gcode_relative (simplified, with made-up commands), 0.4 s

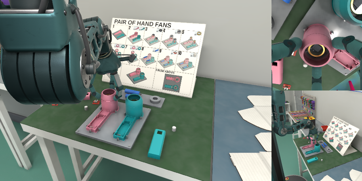R 293 205 77, 2 1 -100, -83 -55 -2, 55, tips 0 -36 152, 32 18 152, -30 18 152. Base. Camera -22 -266 422, 59 62 -51, 72 -69 0

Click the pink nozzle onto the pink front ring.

G91 G1 X0.1 Y0.2 Z-7.6 A0.0 B0.0 C0.0 S40.0
M100 (thumb) 0.0 -1.2 0.1
M100 (index) 1.4 0.3 0.5
M100 (middle) -1.2 1.1 0.5
